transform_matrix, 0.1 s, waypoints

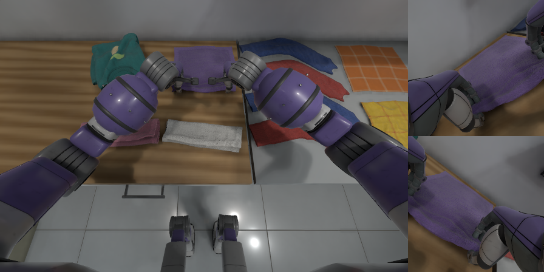R 574 -86 775, 7 0 -100, 100 0 7, 27, tips 16 29 122, 20 69 124, 4 72 124, -13 71 122. L 574 91 775, 7 0 -100, -100 0 -7, 22, tips 16 -32 122, 21 -67 124, 4 -70 124, -12 -70 122. Base. Head 0 66. Camera 154 0 1262, 41 0 -91, 0 -100 0
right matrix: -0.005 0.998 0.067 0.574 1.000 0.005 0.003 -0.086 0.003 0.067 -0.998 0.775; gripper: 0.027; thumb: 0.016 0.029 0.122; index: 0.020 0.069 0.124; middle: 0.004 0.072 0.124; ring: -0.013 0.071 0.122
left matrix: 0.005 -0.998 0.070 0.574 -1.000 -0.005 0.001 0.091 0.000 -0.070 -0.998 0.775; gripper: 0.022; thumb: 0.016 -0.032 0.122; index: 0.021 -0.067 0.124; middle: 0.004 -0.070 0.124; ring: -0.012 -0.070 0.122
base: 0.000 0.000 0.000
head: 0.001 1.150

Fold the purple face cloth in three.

right matrix: -0.005 0.998 0.070 0.575 1.000 0.005 0.003 -0.086 0.003 0.070 -0.998 0.775; gripper: 0.001; thumb: 0.018 0.050 0.115; index: 0.021 0.057 0.121; middle: 0.004 0.065 0.123; ring: -0.013 0.069 0.122
left matrix: 0.005 -0.997 0.071 0.575 -1.000 -0.005 0.001 0.091 -0.001 -0.071 -0.997 0.775; gripper: 0.000; thumb: 0.018 -0.051 0.116; index: 0.020 -0.056 0.122; middle: 0.004 -0.064 0.123; ring: -0.012 -0.067 0.122
base: -0.001 0.000 0.000
head: 0.003 1.139
